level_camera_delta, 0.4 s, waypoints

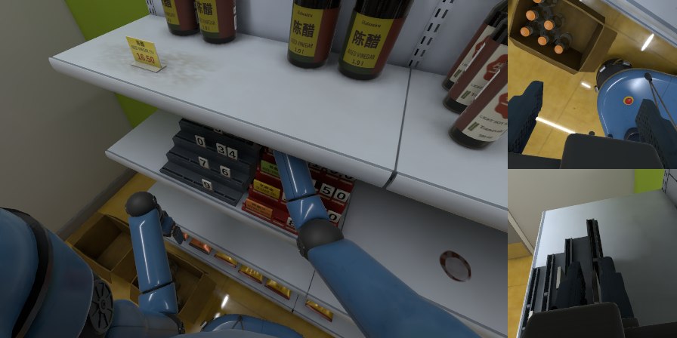R -119 465 578, -82 38 43, 46 0 89, 19. L -306 771 319, 0 100 0, 99 0 -15, 94. Base. Head 13 51. Camera 1556, 0 78 63, 100 0 0

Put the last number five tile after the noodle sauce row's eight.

R500501501499500499481 L500500500 B500500500
